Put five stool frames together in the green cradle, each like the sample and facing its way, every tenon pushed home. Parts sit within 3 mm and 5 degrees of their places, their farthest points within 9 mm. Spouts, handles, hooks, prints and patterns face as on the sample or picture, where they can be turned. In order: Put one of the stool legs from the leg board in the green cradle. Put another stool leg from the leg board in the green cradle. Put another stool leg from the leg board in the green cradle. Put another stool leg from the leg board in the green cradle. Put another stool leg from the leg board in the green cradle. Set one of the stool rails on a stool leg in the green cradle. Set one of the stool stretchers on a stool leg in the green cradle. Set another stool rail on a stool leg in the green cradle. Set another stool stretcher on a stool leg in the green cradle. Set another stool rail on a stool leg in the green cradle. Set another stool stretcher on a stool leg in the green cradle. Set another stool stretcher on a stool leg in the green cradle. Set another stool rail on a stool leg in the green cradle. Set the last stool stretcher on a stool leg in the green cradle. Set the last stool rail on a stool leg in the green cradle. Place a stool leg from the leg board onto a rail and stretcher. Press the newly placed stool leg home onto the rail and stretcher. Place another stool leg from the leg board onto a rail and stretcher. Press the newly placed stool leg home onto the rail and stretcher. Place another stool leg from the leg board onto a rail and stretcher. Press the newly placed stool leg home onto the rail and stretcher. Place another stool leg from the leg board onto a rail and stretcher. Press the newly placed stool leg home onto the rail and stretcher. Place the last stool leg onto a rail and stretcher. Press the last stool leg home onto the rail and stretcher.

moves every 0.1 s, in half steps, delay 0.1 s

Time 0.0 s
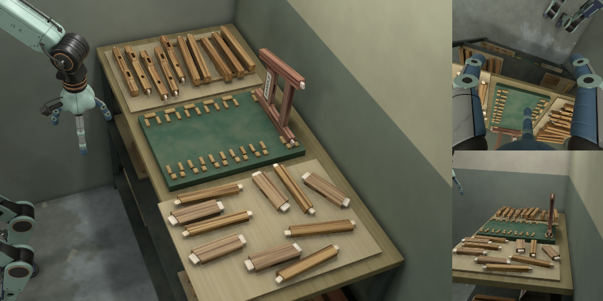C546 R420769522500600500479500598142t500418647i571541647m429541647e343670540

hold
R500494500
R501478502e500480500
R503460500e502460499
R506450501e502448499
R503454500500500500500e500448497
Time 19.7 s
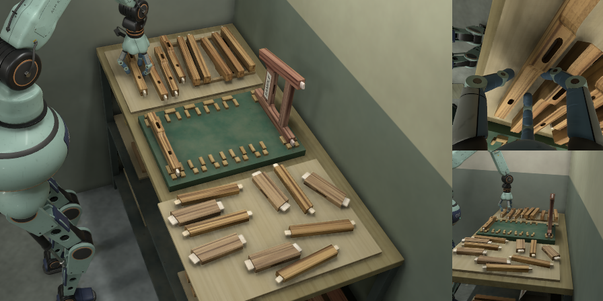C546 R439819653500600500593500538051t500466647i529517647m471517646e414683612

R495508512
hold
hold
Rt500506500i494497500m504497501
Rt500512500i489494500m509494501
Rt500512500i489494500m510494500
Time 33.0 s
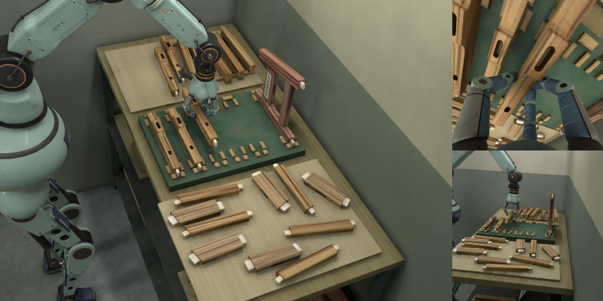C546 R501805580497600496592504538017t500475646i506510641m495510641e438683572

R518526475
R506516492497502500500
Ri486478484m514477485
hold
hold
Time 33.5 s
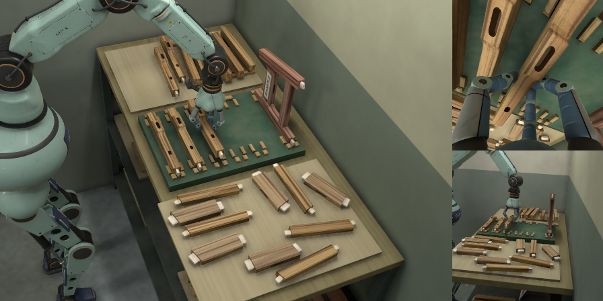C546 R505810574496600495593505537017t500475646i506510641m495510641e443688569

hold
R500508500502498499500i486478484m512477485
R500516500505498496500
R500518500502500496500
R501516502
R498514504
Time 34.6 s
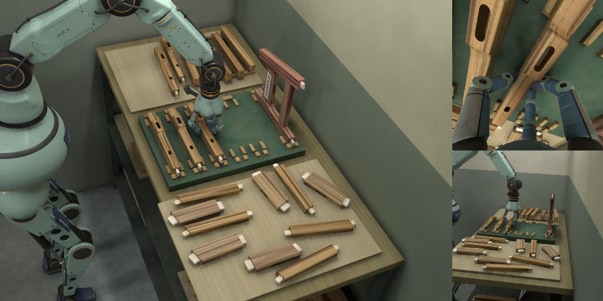C546 R505816575498600497592503538017t500474646i506510641m495510641e445691569

R502504499503500500500i488477485m510476486
hold
hold
R500502500
hold
hold
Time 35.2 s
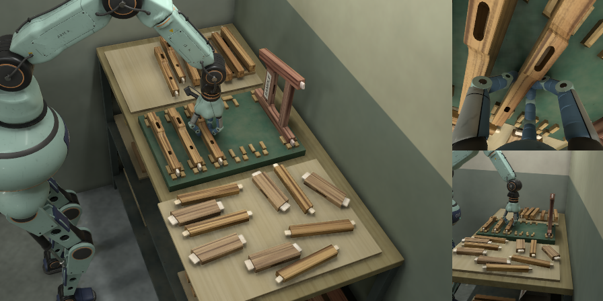C546 R505817575497600500592503538016t500474646i506510641m495510641e446692568

R500500500
Rt500533481i489477486m509476487
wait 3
Ri490476486m508475487
hold
Ri491476486m507475487
Rt500525488i491486490m507484491
Rt500508497i499495498m501495498
R499502498t500499500i503501500m497501500
Rt500497500i505501500m495501500
R500502500501500502500t500495500i508503501m492503501
Rt500490500i518506504m481506504
Rt500493500i522507505m477508505
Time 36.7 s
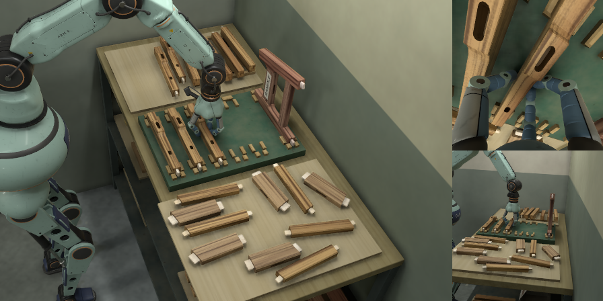C546 R505817575497600500592503538025t500470646i511512641m491512641e446692568

Rt500499500i515504504m484504504
Ri506501502m493501502
hold
hold
R499478498
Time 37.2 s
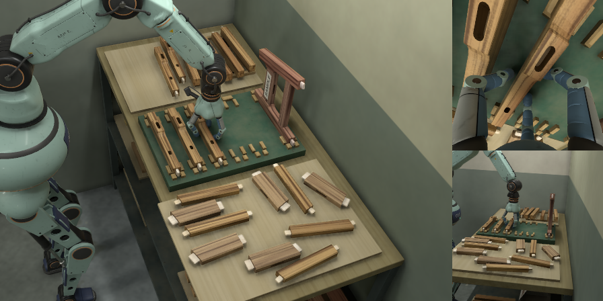C546 R505817575497600500592503538052t500466646i529517646m470517646e446692568

R496456501
R489440515500500497500
R481436534499502496500
R470450567499504496500
R459474598500504500500
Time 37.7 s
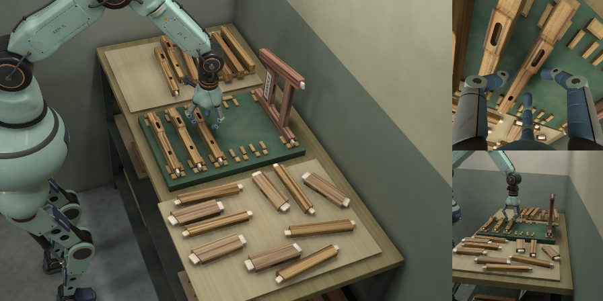C546 R503805578499600500593501538052t500466646i529517646m471517646e439684569

R454494616500504503500
R453504619500504503500
R450508619498504501500
R449510620
R449510617500502500500
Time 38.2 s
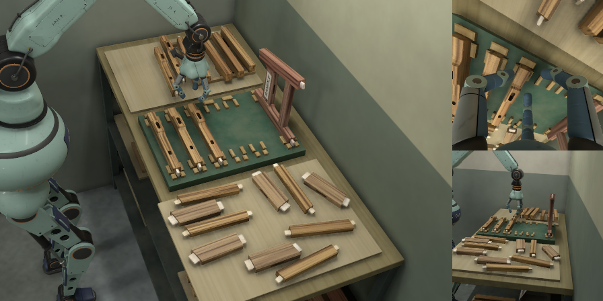C546 R490803608499600499594502534052t500466646i529517646m471517646e432681584

R446508617502502499500
R444508614503502497500
R443506610
R448506597
R455510581503500500500
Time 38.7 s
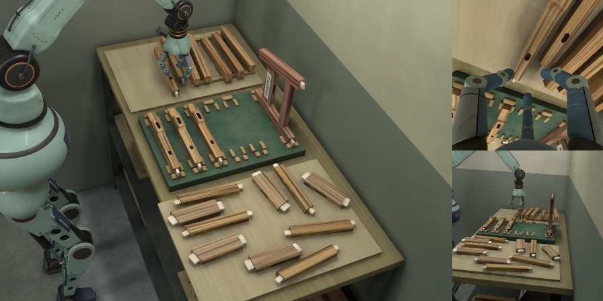C546 R475805639500600499595500533052t500466646i529517646m471517646e426683599

R470518551
R486522524503498500500
R496516508
hold
R500500500500500500500
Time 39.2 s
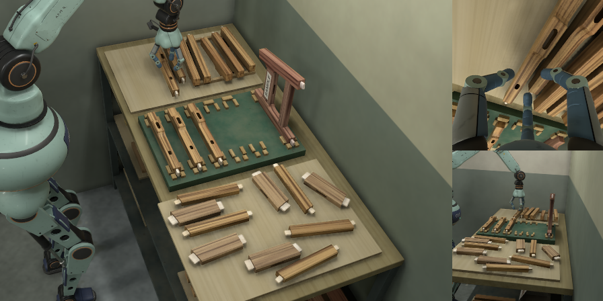C546 R468809651500600500594500533052t500466646i529517646m471517646e424686606

R499500498
hold
hold
hold
R502514499
R502530499
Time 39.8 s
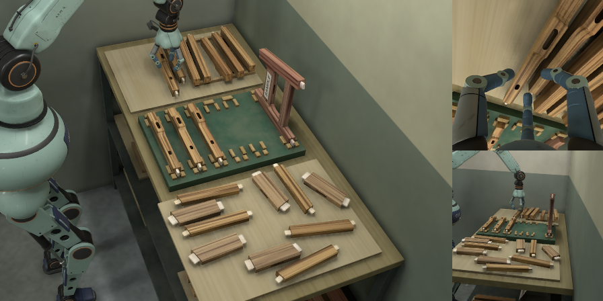C546 R468809651500600500594500533052t500466646i529517646m471517646e424686606

R500534500
R497528500
R488518495
R478506492
R484506503
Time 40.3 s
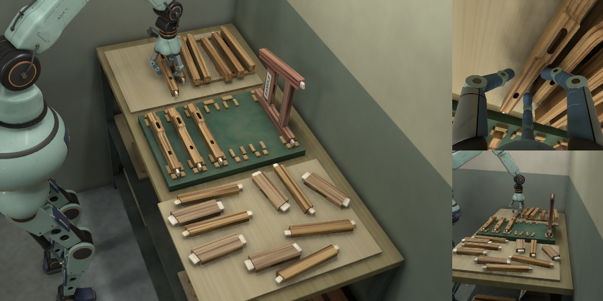C546 R467817651500600500594500533052t500466646i529517646m471517646e425690608

R493514514
R498520525
R494520531
R494512521
hold
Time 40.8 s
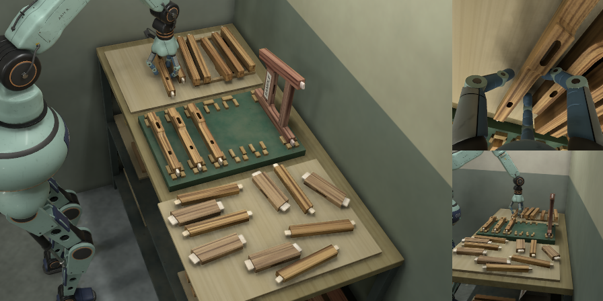C546 R464820655500600500594500534052t500466646i529517646m471517646e425692611

R500500500
Rt500505500i495497500m504497500
Rt500511500i490494500m510494500
Rt500511500i490494500
Rt500510500i491495500m510494500
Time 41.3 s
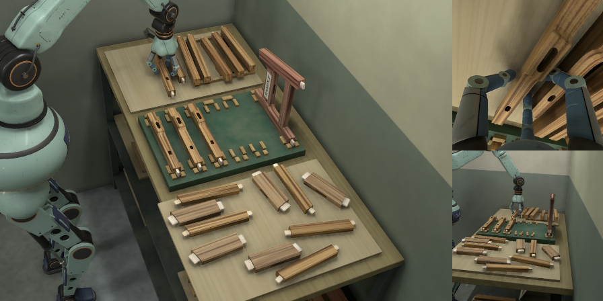C546 R464821656500600500594500533043t500471646i525515646m474515646e425693612

Rt500507497i492495496m508495496
Rt500518490i479486486m520487487
Rt500529482i470479475m530480476
Rt500530482i475480479m525481480
Rt500534480i485479486m516480486
